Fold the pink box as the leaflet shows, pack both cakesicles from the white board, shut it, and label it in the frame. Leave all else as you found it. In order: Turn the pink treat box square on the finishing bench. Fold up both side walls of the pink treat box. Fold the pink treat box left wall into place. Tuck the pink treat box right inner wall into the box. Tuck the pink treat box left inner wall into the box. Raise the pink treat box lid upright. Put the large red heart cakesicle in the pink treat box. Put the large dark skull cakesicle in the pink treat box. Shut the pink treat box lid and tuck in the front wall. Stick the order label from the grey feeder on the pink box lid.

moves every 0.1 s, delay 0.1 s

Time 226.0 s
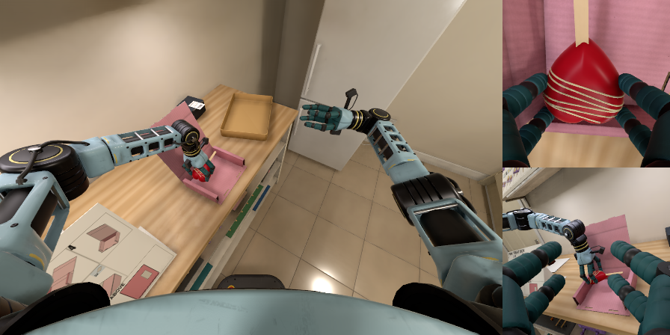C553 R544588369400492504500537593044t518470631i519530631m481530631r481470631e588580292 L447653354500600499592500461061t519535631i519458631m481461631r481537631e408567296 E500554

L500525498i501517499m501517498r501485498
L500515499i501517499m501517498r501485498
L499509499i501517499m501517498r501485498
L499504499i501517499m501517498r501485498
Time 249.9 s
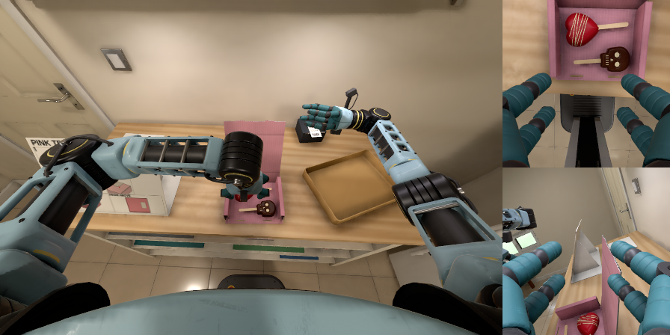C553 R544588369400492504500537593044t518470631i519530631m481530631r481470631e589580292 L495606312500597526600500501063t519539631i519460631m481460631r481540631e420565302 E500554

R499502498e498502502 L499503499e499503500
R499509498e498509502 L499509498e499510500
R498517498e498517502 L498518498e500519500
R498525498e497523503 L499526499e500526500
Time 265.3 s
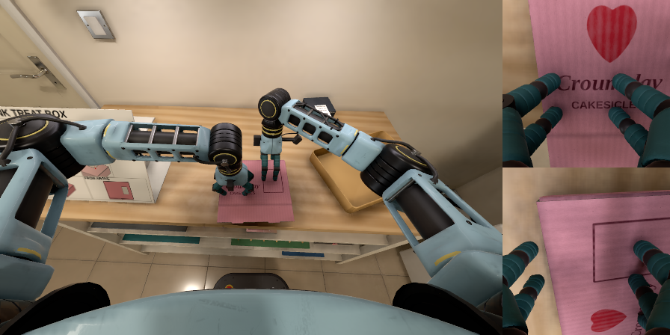C553 R514620342500598481500481402086t518448631i519551631m481551631r481449631e572571303 L486617320500599512600500501046t519531631i519469631m481468631r481531631e411553301 E500554

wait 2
R500499499499500500500 L508495486e506496503
R500499498 L516491474e514494506
R500499498498499500500 L522487464500499500500
R500500498498499500500 L524487462r500501500
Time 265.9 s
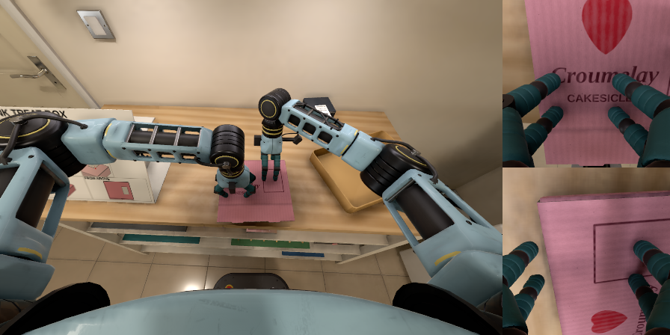C553 R514621342500598479500479402086t518448631i519551631m481551631r481449631e572571303 L490615313500599512600500501046t519531631i519469631m481469631r481530631e415551302 E500554

L525489464
R500501499498500500500i500501500 L527493465500499500500
R500500498498500500500 L529496466
R500500498498500500500 L529498467
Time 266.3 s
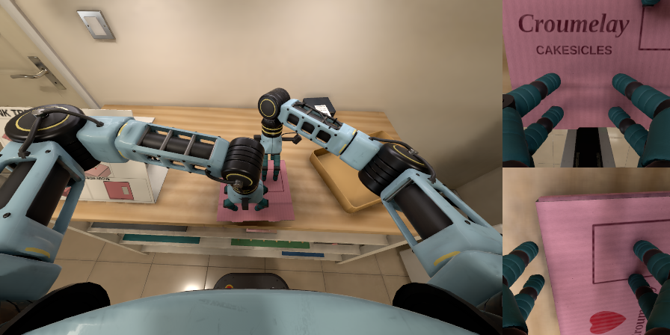C553 R514621342500597477501477403086t518448631i519551631m481551631r481449631e570571303 L498613303499599512600500502046t519531631i519469631m481469631r481531631e425551305 E500554

R500500498498500500500 L525504470
R500500498498499500500 L519510475
L511517483
R500500498498500499500 L505521491
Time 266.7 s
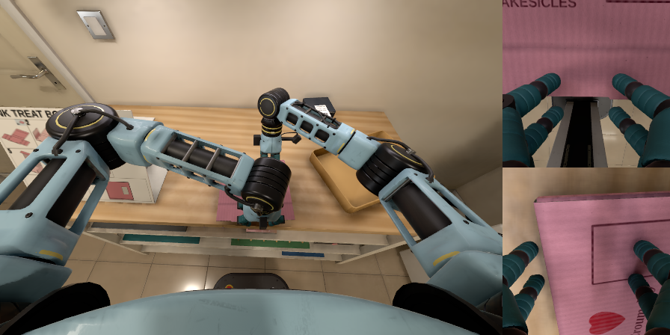C553 R513621342500597474501474403087t518448631i519551631m481551631r481449631e569571303 L506614293499599512600501502046t519531631i519469631m481469631r481531631e434553307 E500554

R500500498498500499500m500501499 L501524497
R500500498498500500500 L500526501
R499500499498499500500 L499526505
R499500499498499500500 L499524508
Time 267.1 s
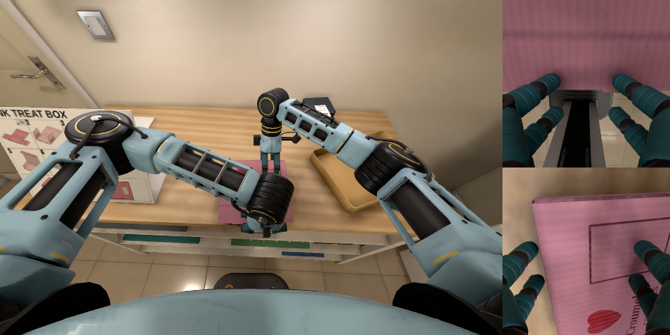C553 R514621342500596471501471404087t518448631i519552631m481552631r481449631e568571304 L507623293500599512600500502046t519531631i519469631m481469631r481531631e435557307 E500554

R500500499m500500501 L499520512
R500500498 L499515514
L499508515
R500499498 L499503514
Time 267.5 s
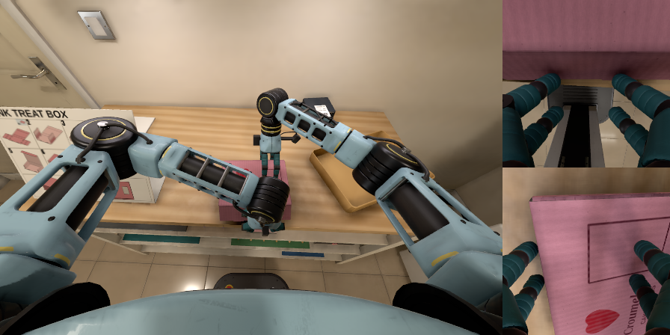C553 R514621341501596470502470404088t518447631i519552631m481552631r481447631e568571304 L507628296500599512600500502046t518531631i519469631m481469631r481531631e434559307 E500554

R500499497 L499500512
R500499496t500504500i500496500m500496500r500506501 L499498511
Rt500509501i500490501m500490501r500513502 L500498509t501501500
Rt500514502i500483501m500484501r500521502 L500498508
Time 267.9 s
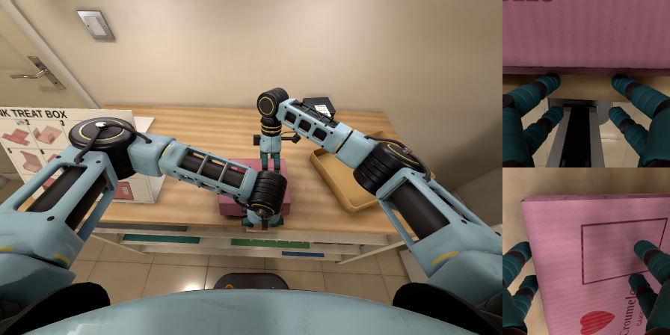C553 R514621341501596471502471404089t518445630i519550631m481550631r481444630e568571303 L507628299499599511600500502046t518531631i519469631m481469631r481531631e433558306 E500554

Rt500514502m500486501
Rt500509501i500495500m500496500r500515501
R499501495t500506501i500504500m500504500r500510501
Rt500504501i500508500m500508500r500507501
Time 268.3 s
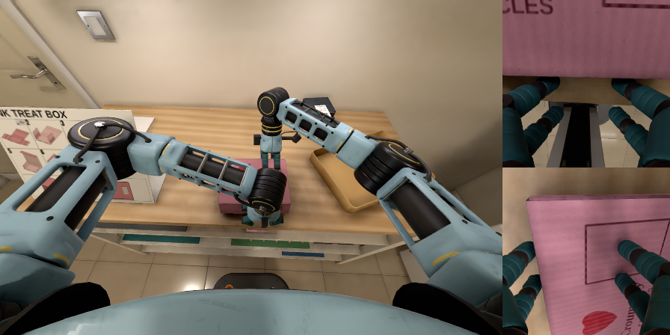C553 R514621341501596472501472404074t519448631i519538632m481539632r481447631e568571303 L507628300499599511600500502046t518531631i519468631m481469631r481531631e433559306 E500554

Rt500503501i500509500m500508500r500506501 Lt502502500
Rt500503500i500507499m500507499r500506501
Ri500505499m500505499r500506501
Rt500508501i500498500m500499500r500512502 L500498503i500501501
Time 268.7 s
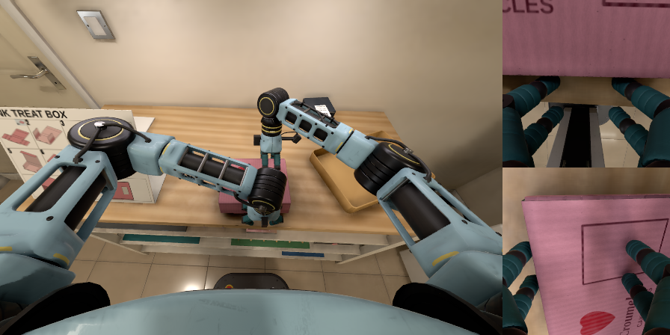C553 R514621341501596471501471404086t519444630i519546632m481547632r481444630e568571303 L507628300499599511600500502046t518531631i519469631m481469631r481531631e433558306 E500554

Rt500511502i500493501m500493501r500516502 L500498502
Ri500494501 L500497500
Rt500509501i500497500m500497500r500514501 L500496499t502501500i500501500
Rt500506501i500502500m500502500r500510502 L500494499
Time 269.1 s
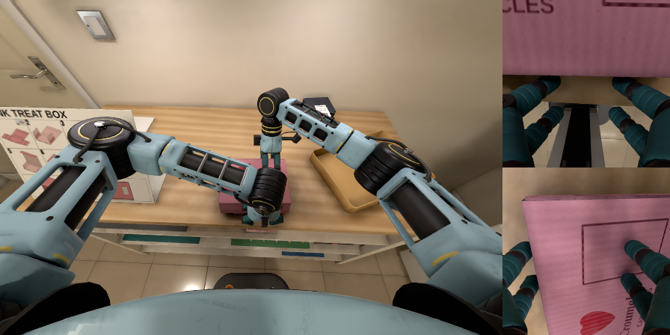C553 R514621341501596471501471404079t519447631i519542633m481542633r481446631e568571303 L507628300499599511600500502047t518531631i519469632m481469631r481531631e433558306 E500554

Rt500504500i500505499m500505499r500507501 L500493500i500501499
Ri500506499m500506499r500504500 L500493501
Rt500502500i500505499m500505499 L499493502
Ri500504500m500504500r500504501 L499493503
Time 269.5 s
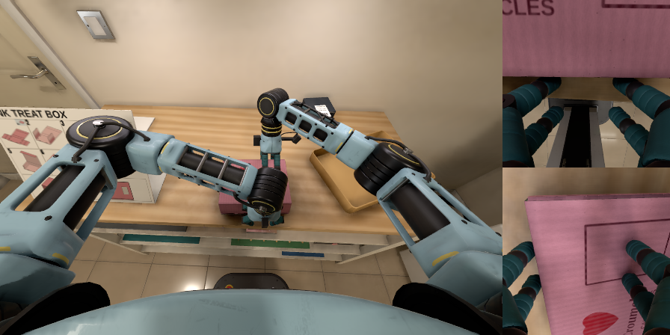C553 R514621341501596471502471404083t519447631i519546632m481547632r481446631e568571303 L507626300500599512600500502046t519532631i519469631m481469631r481531631e433557306 E500554

Ri500503500m500503500r500504501 L499493503
Rt500503501m500503500r500504501 L500493503i500499500
Ri500502500 L500493503
Ri500501500m500501500r500505501 Lt501499500
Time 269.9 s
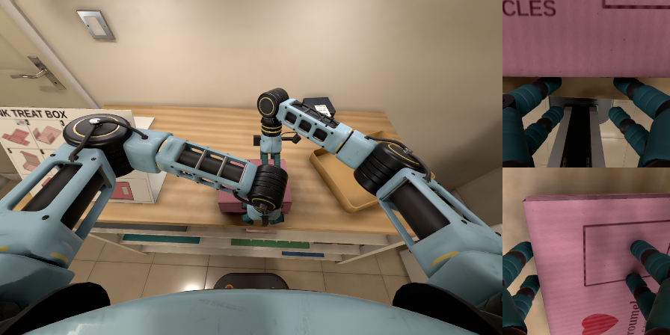C553 R514621341501595470502470405087t519446631i519549632m481549632r481445631e568571303 L507624300500599511600500501047t519532631i519469631m481469631r481531631e433557306 E500554

Rt500506501i500496500m500497500r500509501
Rt500508501i500493500m500493500r500512501
Rt500509501r500513501
Rt500508501i500495500m500495500r500511501
Rt500505501i500499500m500499500r500508501
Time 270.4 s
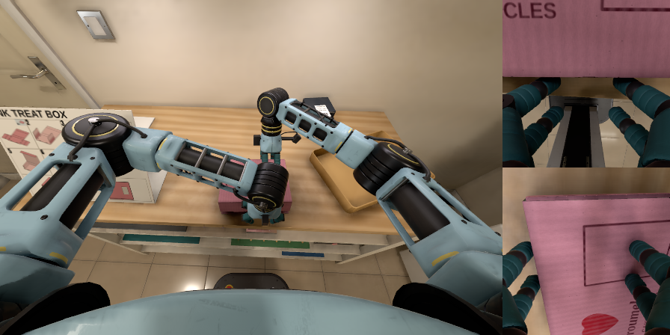C553 R514621341501595470502470405084t519446631i519547631m481548631r481446631e568571303 L507624300499599511600500501047t519532631i519469631m481469631r481531631e433556306 E500554

Rt500504501i500501500m500501500r500506501 L499500502t501499500i500499500
Rt500503501i500502500m500502500r500505501 L499502503
Ri500502500r500504501 L499505503t501499499
Ri500502500m500502500 L499508503
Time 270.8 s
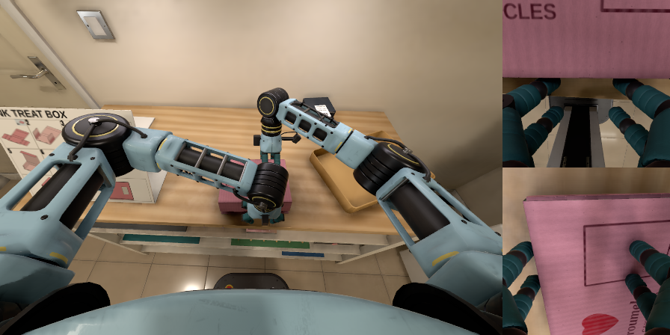C553 R514621341501596470502470405086t519446631i519548631m481549631r481445631e568571303 L507625301500599512600500501047t519531631i519468631m481469631r481531631e433557306 E500554

R499501497501500500500t500505500i500499500m500499500r500507501 L500509503
Rt500508501i500494501m500494501r500512502 L500509502t500499500
R499501496502500500500t500509501i500492501m500492501r500514502 L499509501
R500501496503500500500t500507501i500496500m500496500r500511501 L499508500
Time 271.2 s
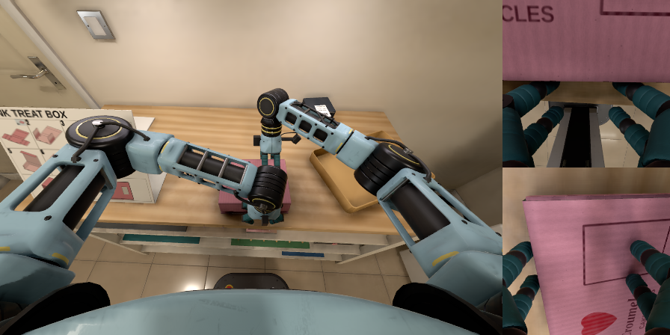C553 R514621341501596472501472404083t519447631i519546632m481546632r481447631e569571303 L507628301500599512600500502047t519531630i519468631m481469631r481531631e433558306 E500554

R499502495504500500500t500505501i500501500m500501500r501507501 L499509500i500501500
R499502495505500500500t500503501i500504500m500504500r501505501 L499509500t501500501
R499502495505500500500t500502501i500505500m500505500r501504501 L500508500
R499503495505499500500t500502500i500505499m500505499r501503500 L499507501
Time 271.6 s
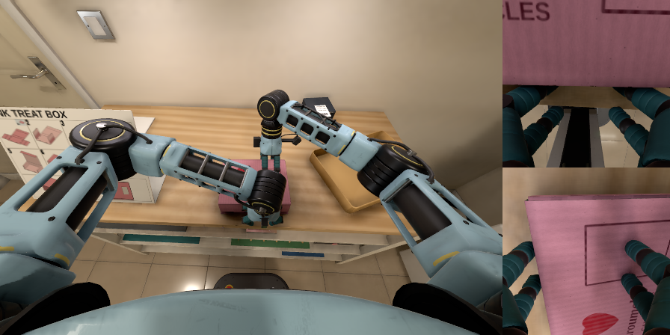C553 R514621341501597477501477403081t519447631i519544632m481545632r481447631e571572303 L507630301500599512600500502046t519530631i519468631m481469631r481531631e433560306 E500554

R500504495506499500500t500502500i500505500m500505500 L499506501t501501501
R500505495506499500500r501503500 L499505501
R500505496505500500500t500502500i500503500m500504500r501503500
R500506496 Lt500501500
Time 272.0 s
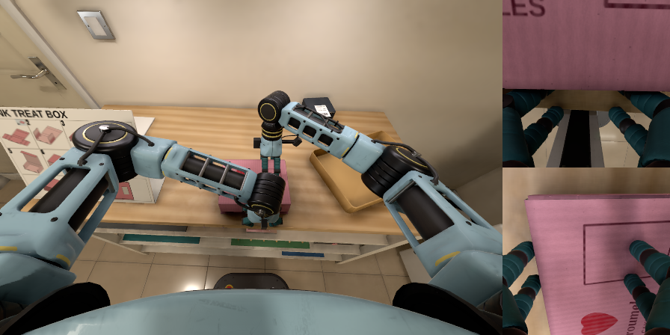C553 R514621341500598482502482402085t519447631i519548632m481547631r481447631e573572302 L507632301500599512600500502046t519531631i519469631m481469631r481531631e434561306 E500554

Rt500501500m500504500 L500500501
Ri500502500
Lt500502500
Rr500502500
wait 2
R500502502500500500500r500502501 L500498492i500501501
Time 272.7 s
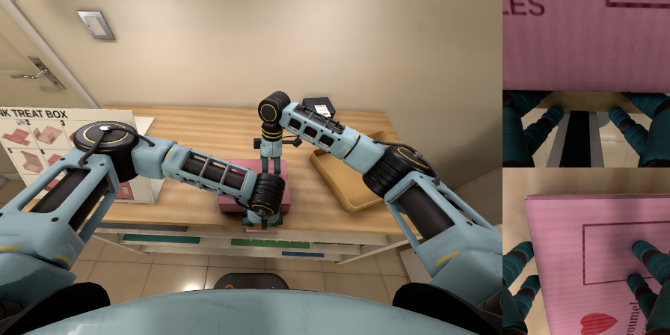C553 R514621340500598482502482402087t519447631i519550631m481550631r481446630e573572302 L507632301500599512600500502046t518531631i519469631m481469631r481531631e434560306 E500554

R500496507499500500500 L498493484
R500482509499500500500 L491480477
R501468507501500500500t500502500i500499500m500499500r500503500 L481468478i500499500
R509463503504500500500t500504500i500497500m500496500r500505500e513477504 L474464485
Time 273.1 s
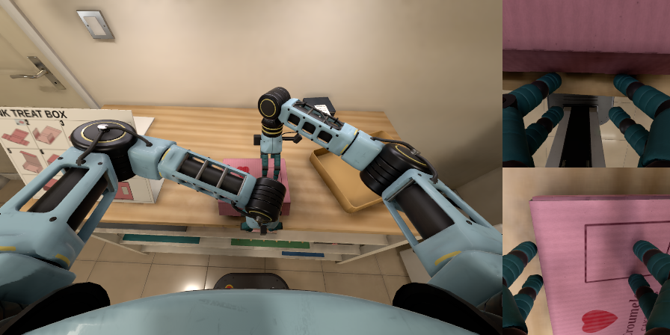C553 R514617343500598480502480402086t519448631i519551631m481551631r481448631e571570303 L504627294500599512600500502047t519533631i519469632m481469631r481531631e431558306 E500554

R518465499507500500500t500501500i500501500m500501500r500501500e526477500 L470466493t501499500
R526468498509500500500t500499500m500501500r500499500 L470469499
R525473497509500500500 L474473501t500499500
R517482498 L483483501
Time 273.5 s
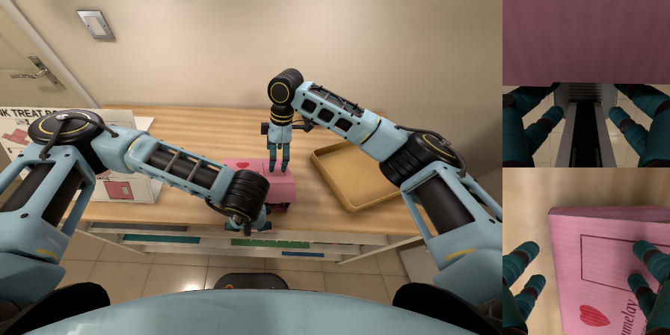C553 R521606343500600490502490401086t519449631i519551631m481551631r481449631e581563303 L495616293500599512600499502047t519532631i519468632m481469631r481531631e421552304 E500554

hold
hold
hold
hold
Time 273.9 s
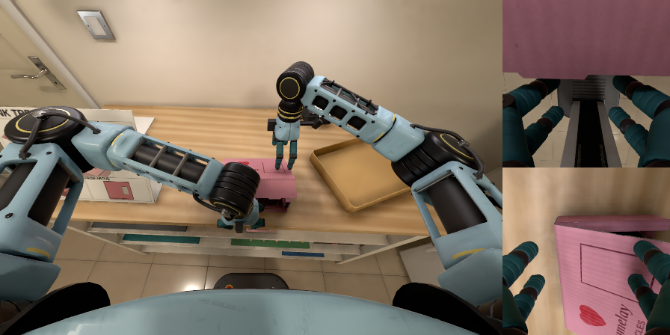C553 R523604343500600492502492400087t519448631i519551631m481551631r481449631e583562302 L493614293500599512600500502047t519532631i519468632m481469631r481531631e419551304 E500554

R500499499
R502497498501500500500 L499497499
R503496498e504493500 L496494500
R503496498e504493500 L486489506
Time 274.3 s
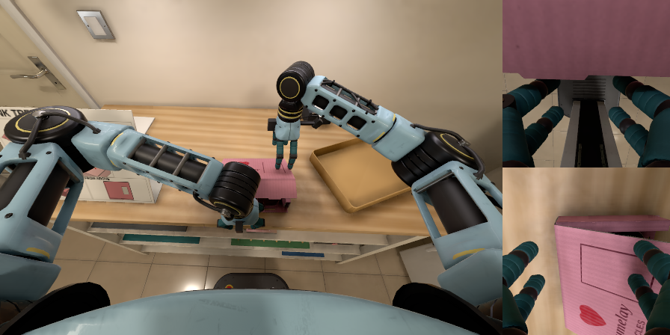C553 R523603343500600493502493400087t519448631i519551631m481551631r481449631e583562302 L492613294500599512600500502047t519532631i519468632m481469631r481531631e419551304 E500554

L475486511
L466483515
L465483515
L475487511
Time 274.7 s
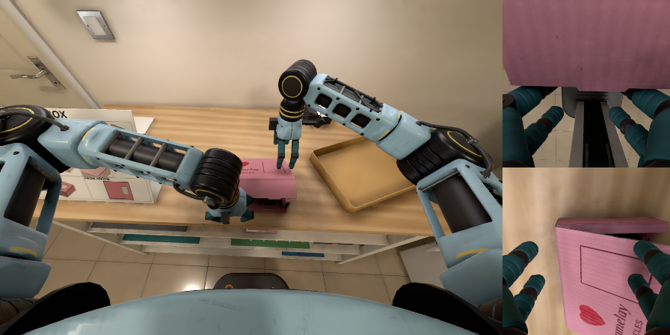C553 R524602343500600493502493400087t519448631i519551631m481551631r481449631e584560302 L483608298500599512600500502047t519532631i519468632m481469631r481531631e407548299 E500554

L487494505
hold
Rm500501500
Lt500499500
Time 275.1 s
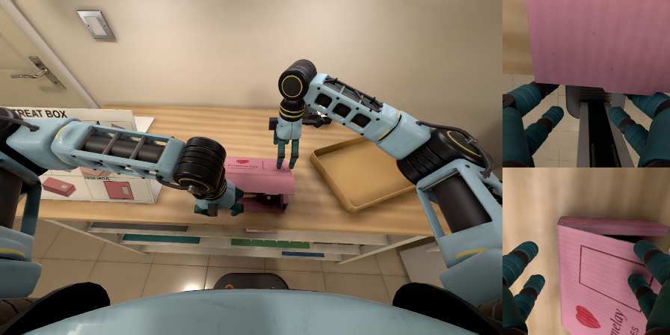C553 R524602343500600493502493400087t519448631i519551631m481551631r481449631e584560302 L480607300500599512600500502047t519532631i519468632m481469631r481531631e404547297 E500554

hold
R495499500 L502500494500501500500
R486499502498502500500 L505500485500503500500
R477499503497504500500 L508501476500505500500
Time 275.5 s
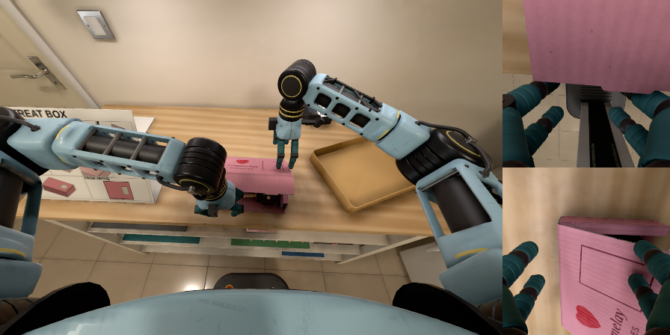C553 R522602343500600492501492400087t519448631i519551631m481551631r481449631e583560303 L480607298500599512600500501047t519531631i519468632m481469631r481531631e405547297 E500554

R472499504496506500500 L510501472500506500500
R475508504495505500500 L514502475500505500500
R485525504493503500500 L520504483
R494537503493501501500 L526505491
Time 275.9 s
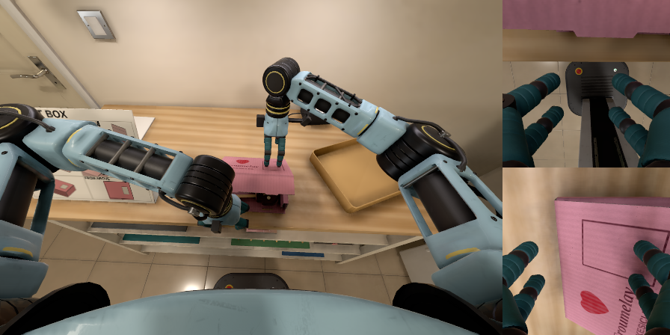C553 R514607345500599484495484401087t519448631i519551631m481552631r481449631e574561305 L486608290500599512600500495047t519531631i519468632m481469631r481531631e411548301 E500554

R500538502 L529506496
R501531500 L530506497
R501524498500500500500 L529506497
R500519496498500500500m500499500 L529506497
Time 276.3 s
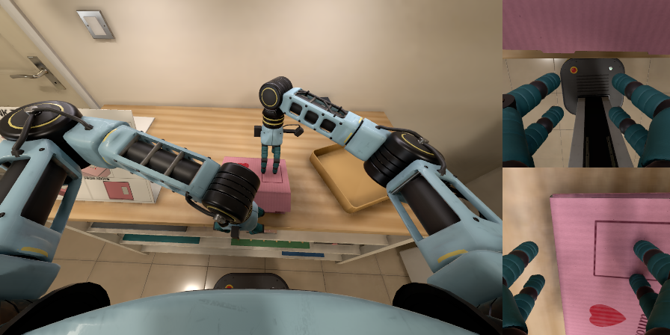C553 R514616345499598481495481402087t519448631i519552631m481553631r481449631e571566304 L495610289500599512600501495047t519531631i519468632m481469631r481531631e422550305 E500554

R500515496494500500500 L529506497
R500511497493500500500 L524508499
R500506498m500499500 L515510502
Rm500499500 L506513504
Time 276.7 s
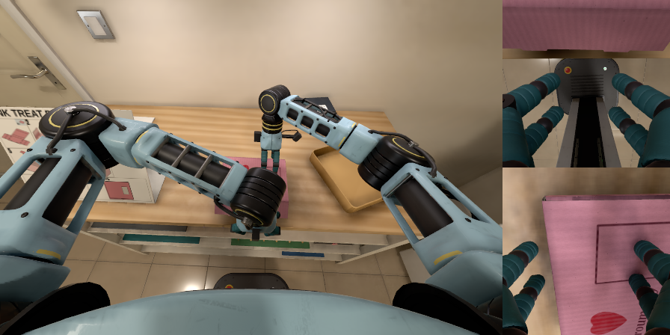C553 R514621344499596474495474404087t519448631i519552631m481552631r481449631e568568304 L503613289500599512600501495047t519531631i519468632m481469631r481531631e431551306 E500554

L501513505
L500511504
L500507502
hold
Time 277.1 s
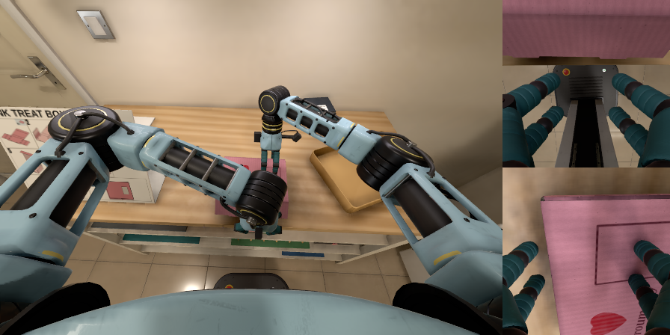C553 R514621344499596474495474404087t519448631i519552631m481551631r481449631e568568304 L504617291500599512600500495047t519531631i519468632m481469631r481531631e431553306 E500554

hold
hold
R500500496499501500500 L499507504
R500499494497501500500 L499514509500501500500
R500499493 L499519511
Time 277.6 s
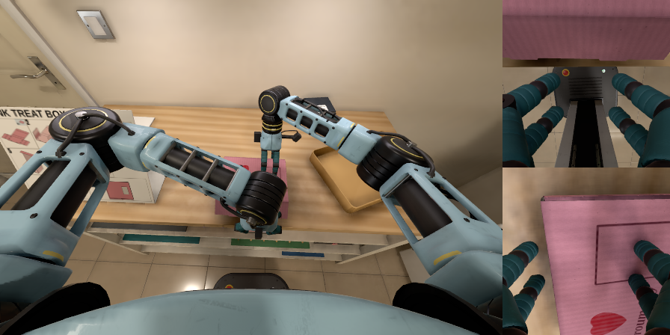C553 R514621344499596473495473404087t519448631i519552631m481551631r481449631e568568304 L504618292500599512600500495047t519531631i519468632m481469631r481531631e431554306 E500554

R499499493498501500500 L499521510
R499499494 L500521508
L500521508
Rm500501500 L500517510
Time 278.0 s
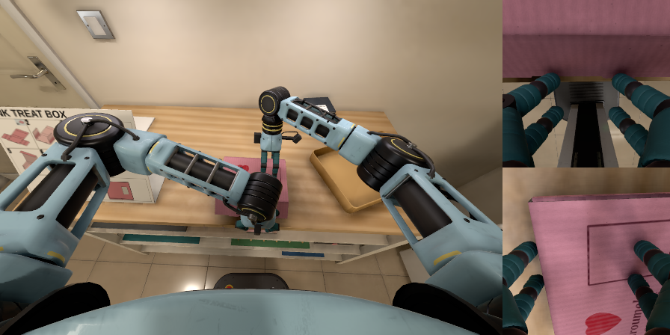C553 R514621342499596471494471405088t519448631i519552631m481551631r481448631e569568304 L503625295500599512600500494047t519531631i519468632m481469631r481531631e430557306 E500554

L500513511
L500508512
Rt500502500 L501504510t500501499i500501499
R500500498t500502501 L501499508
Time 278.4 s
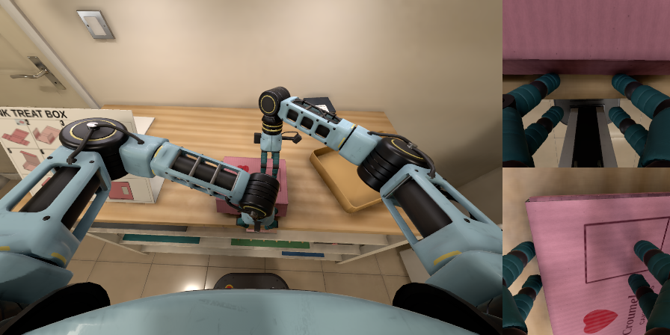C553 R514621342499596471494471405088t519447631i519552631m481551631r481447631e569568304 L503630299500599512600500494046t519531631i519468632m481469631r481531631e430559306 E500554

Rr500502501 L501495506
Rt500503501r500503501 L500493505
L500492504
Rt500504500r500504500 L500492505t500500501
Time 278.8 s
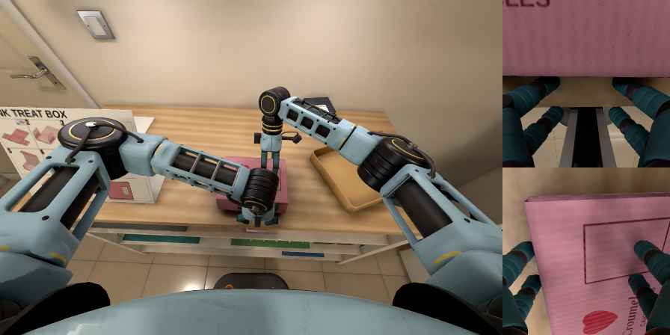C553 R514621342499596471494471404089t519447631i519552631m481551631r481447631e569568304 L504628301500599512600500494047t518532630i519468631m481469631r481531631e430558306 E500554

L501492505
Rr500505500 L501493506i500501500
Rt500504501r500505501 L501495505
Rt500505501 L500496506
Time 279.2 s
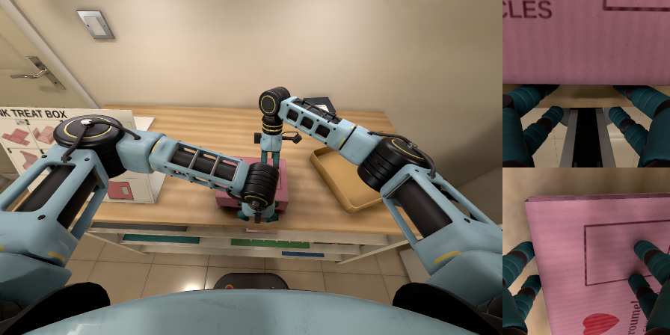C553 R514621342499596471494471404088t519447631i519552631m481552631r481447631e569568304 L504626303500599512600500494047t518531631i519468631m481469631r481531631e429557306 E500554

L500498505
Rr500506501 L500498504i500502500
Rt500506501
Lt501501500
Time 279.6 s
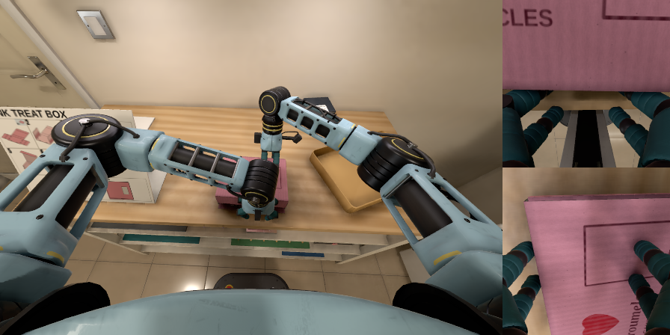C553 R514620343499596471493471405088t519447631i519552631m481551631r481446631e569568304 L504626304500599512600500494047t518531631i519468631m481469631r481531631e429556306 E500554

Rr500507501
L501499502
Rt499507501r500508501
L501500502t501501500
R499501496501499500500t500508501r500509501 L500502501
R499501496502499500500t500508501 L500504501i500502501
R499502495504499500500 L500505501
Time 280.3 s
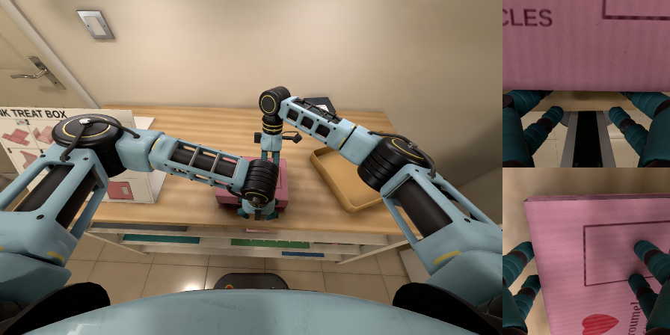C553 R514621343499596472494472404088t519447631i519552631m481551631r481447631e569568304 L504627304500599512600500494047t518531631i519468631m481469631r481531631e429557306 E500554

R499502495504499500500t500508501r500510501 L501506501t501501500
R499502495505500500500t500509501 L501507501i500503500
R499503495505500500500 L501507501
R499503495505500500500r500510501 L500506501
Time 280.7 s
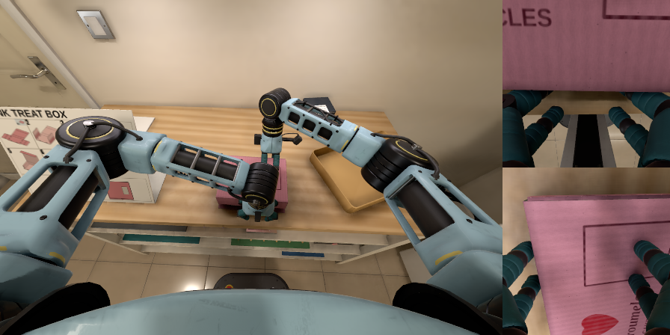C553 R514621342499598478494478403088t519447631i519552631m481551631r481447631e572569303 L504629304500599512600501494046t519531631i519468632m481469631r481531631e430558306 E500554

R499503495505499500500r500511501 L500505501t501501500i500503499
R499502495505499500500t499509501 L500504501
R499502495504499500500 L501503501
hold
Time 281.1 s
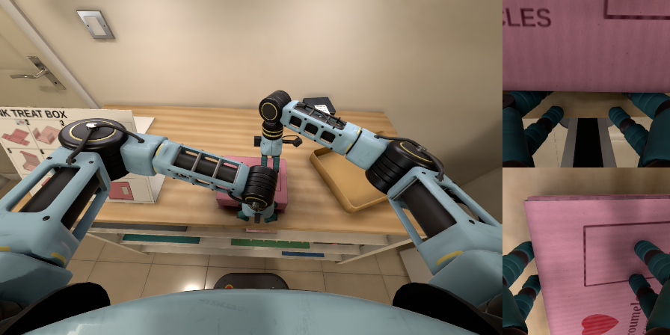C553 R514622342499599483494483402088t518448631i519552631m481552631r481448631e574569303 L504631304500599512600500494046t519531631i519469631m481469631r481531631e430559306 E500554

L501502502
Rr500511502 Li500502500
Rt500509501m500499501
Ri500499500
Rr500511501
hold
